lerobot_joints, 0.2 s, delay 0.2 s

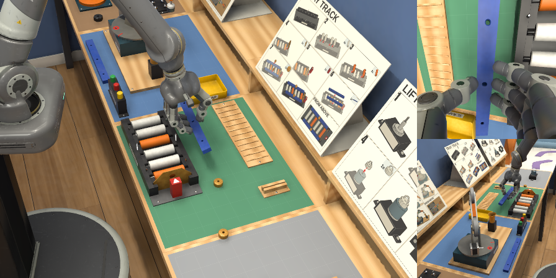R joints -37 22 -32 129 26 25 138, 529 68 92, 24 3 -97, -94 -25 -24, 20, tips 0 -25 175, 30 18 178, 0 18 178, -30 18 178. Torso joints 732. Base. Camera 489 -1245 1238, 5 73 -68, 100 -6 1
{"j1.pos": -37.4, "j2.pos": 22.0, "j3.pos": -32.3, "j4.pos": 128.6, "j5.pos": 26.4, "j6.pos": 25.0, "j7.pos": 137.8, "grip.pos": 13, "thumb_x.pos": 0.0, "thumb_y.pos": -25.5, "thumb_z.pos": 175.0, "index_x.pos": 30.3, "index_y.pos": 18.0, "index_z.pos": 178.1, "middle_x.pos": 0.0, "middle_y.pos": 18.0, "middle_z.pos": 177.9, "ring_x.pos": -30.3, "ring_y.pos": 17.8, "ring_z.pos": 178.1, "t1.pos": 732.2, "forward.pos": 0.0, "left.pos": 0.0, "turn_left.pos": 0.0}

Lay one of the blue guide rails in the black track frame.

{"j1.pos": -45.0, "j2.pos": 12.9, "j3.pos": -42.1, "j4.pos": 137.1, "j5.pos": 13.2, "j6.pos": 30.1, "j7.pos": 141.9, "grip.pos": 3, "thumb_x.pos": 0.0, "thumb_y.pos": -3.5, "thumb_z.pos": 166.3, "index_x.pos": 30.3, "index_y.pos": 7.2, "index_z.pos": 174.4, "middle_x.pos": 0.0, "middle_y.pos": 7.1, "middle_z.pos": 174.2, "ring_x.pos": -30.3, "ring_y.pos": 6.0, "ring_z.pos": 174.1, "t1.pos": 732.2, "forward.pos": 0.0, "left.pos": 0.0, "turn_left.pos": 0.0}
